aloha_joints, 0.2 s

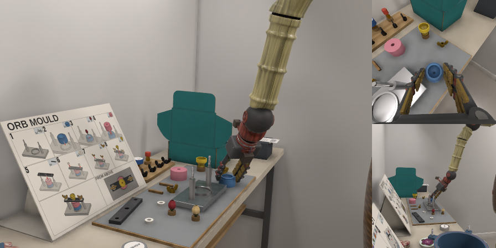R joints -6 38 52 76 -148 26 -12, 694 3 868, 59 -18 -79, -28 -96 0, 53. Torso joints 418. Camera -197 811 1259, 80 -57 -19, -57 -82 4
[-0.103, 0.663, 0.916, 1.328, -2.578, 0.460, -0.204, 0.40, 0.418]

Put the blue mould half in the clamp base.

[-0.109, 0.617, 0.910, 1.371, -2.548, 0.455, -0.223, 0.37, 0.418]
